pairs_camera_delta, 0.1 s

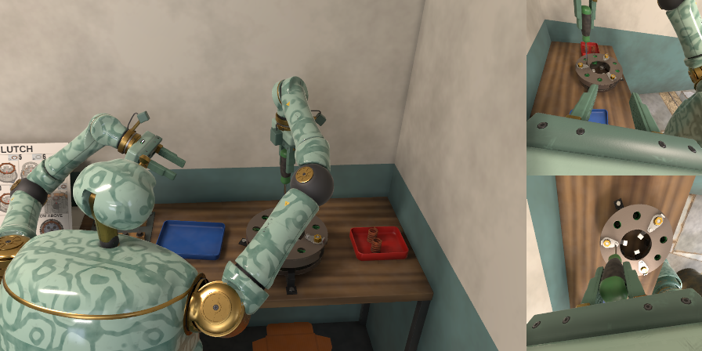R 63 -29 1355, -2 83 56, 41 52 -75, 29. L -228 -18 1306, 87 49 5, -26 53 -81, 52. Base. Camera 991, 2 -84 -55

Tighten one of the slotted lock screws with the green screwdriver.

R: position x=+2 y=+3 z=-1 rotation rx=-0.4 ry=+0.1 rz=-0.2 grip=-29 | L: position x=+0 y=+0 z=+0 rotation rx=+0.0 ry=+0.1 rz=+0.0 | base forward=+0 left=+0 turn_left=+0.0
